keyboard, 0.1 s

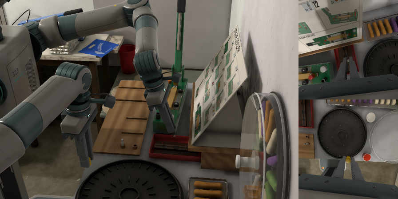R -195 675 768, 0 100 0, -23 0 -97, 20. L 53 752 1012, 29 95 -4, -23 3 -97, 9. Base. Camera 870, -2 53 85, 100 3 0

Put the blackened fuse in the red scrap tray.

R> x10 L> d1 f8 l2 x2
